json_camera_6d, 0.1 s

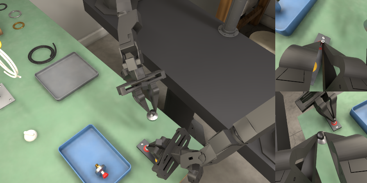R 42 55 726, 33 92 20, -87 37 -31, 16. L 39 173 721, -62 8 78, 56 -65 51, 5. Camera 706, 1 -60 -80
{"right": {"position": [0.042, 0.055, 0.726], "rotation": [0.358, 0.074, -0.931, -0.875, 0.375, -0.307], "gripper": 0.016}, "left": {"position": [0.039, 0.173, 0.721], "rotation": [-0.551, -0.755, -0.356, 0.559, -0.651, 0.514], "gripper": 0.005}}

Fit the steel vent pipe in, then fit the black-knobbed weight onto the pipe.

{"right": {"position": [0.042, 0.055, 0.726], "rotation": [0.358, 0.074, -0.931, -0.875, 0.375, -0.307], "gripper": 0.006}, "left": {"position": [0.039, 0.173, 0.721], "rotation": [-0.553, -0.751, -0.361, 0.555, -0.655, 0.512], "gripper": 0.000}}
